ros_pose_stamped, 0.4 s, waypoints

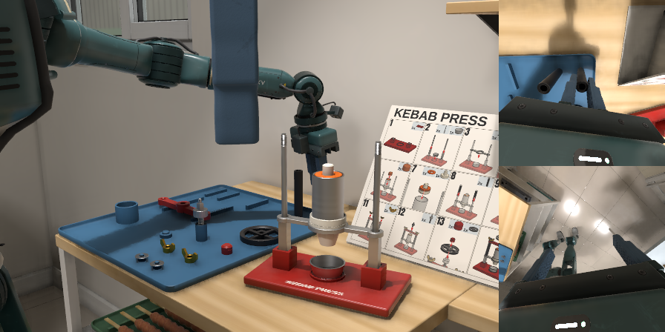R 378 -325 383, 0 0 -100, 0 -100 0, 110. L 559 517 101, 15 8 -99, 46 -89 0, 19. Base. Camera 376 -652 425, 3 97 -24, 100 -3 -2
right_pose: {position: {x: 0.3776, y: -0.3251, z: 0.3829}, orientation: {x: 1.000, y: -0.001, z: 0.000, w: 0.000}}
right_gripper: {position: 0.1100}
left_pose: {position: {x: 0.5589, y: 0.5168, z: 0.1007}, orientation: {x: -0.968, y: -0.237, z: -0.080, w: 0.021}}
left_gripper: {position: 0.0194}
base: {forward: 0.0000, left: 0.0000, turn_left: 0.000}

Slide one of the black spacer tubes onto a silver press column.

left_pose: {position: {x: 0.5589, y: 0.5168, z: 0.1077}, orientation: {x: -0.967, y: -0.241, z: -0.082, w: 0.023}}
left_gripper: {position: 0.0096}
base: {forward: -0.0001, left: -0.0004, turn_left: 0.000}
